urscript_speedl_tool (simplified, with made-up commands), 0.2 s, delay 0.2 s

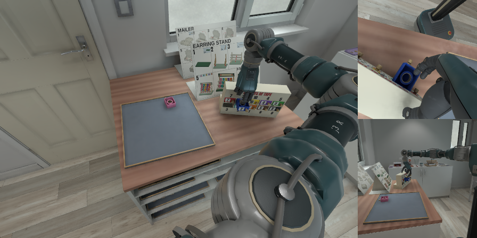R 286 439 558, 5 88 47, -10 47 -87, 65, tips 15 7 124, 24 87 125, 6 87 125, -10 40 66, -21 39 60. Base. Head -50 48. Camera 1420, 0 74 67, 100 0 0

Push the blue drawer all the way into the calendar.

speedl(in_tool([0.002, 0.045, 0.008, 0.04, 0.02, 0.04]), a=5)
rq_move(82)
set_thumb([0.000, 0.000, 0.000])
set_index([0.000, 0.000, 0.000])
set_middle([0.000, 0.000, 0.000])
set_ring([0.000, 0.000, 0.000])
set_little([0.000, 0.000, 0.000])
set_base([0.000, 0.000, 0.00])
set_head([0.00, 0.00])
